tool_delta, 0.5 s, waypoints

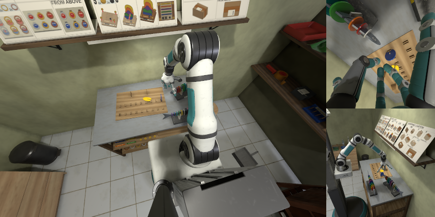R 37 706 645, -3 100 7, -97 -1 -23, 14, tips 0 -15 147, 113 -36 129, 9 12 147, -9 12 147, -110 -36 132. Base. Head -14 59. Camera 897, 0 86 51, 100 0 0

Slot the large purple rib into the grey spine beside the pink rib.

R513559564502503506499t500500500i499500500m500500500r500500500l496499496 B500500500
